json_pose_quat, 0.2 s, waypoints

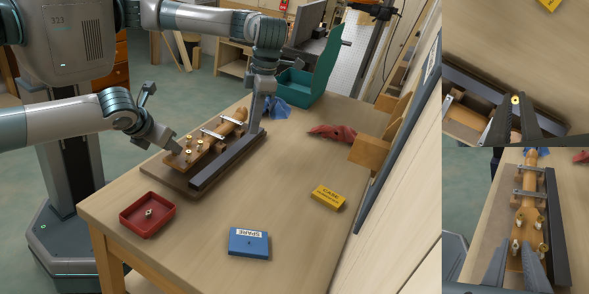R 563 3 92, -10 68 -72, 99 14 0, 23. L 699 180 151, 0 0 -100, 71 -70 0, 13. Base. Camera 1084 -479 581, -50 67 -56, 76 65 10
{"right": {"position": [0.563, 0.003, 0.092], "rotation": [0.280, -0.610, -0.700, -0.244], "gripper": 0.023}, "left": {"position": [0.699, 0.180, 0.151], "rotation": [0.002, 0.922, 0.388, 0.001], "gripper": 0.013}, "base": [0.000, 0.000, 0.000]}

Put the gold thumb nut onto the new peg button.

{"right": {"position": [0.574, -0.040, 0.142], "rotation": [0.281, -0.612, -0.699, -0.242], "gripper": 0.053}, "left": {"position": [0.667, 0.140, 0.151], "gripper": 0.000}}
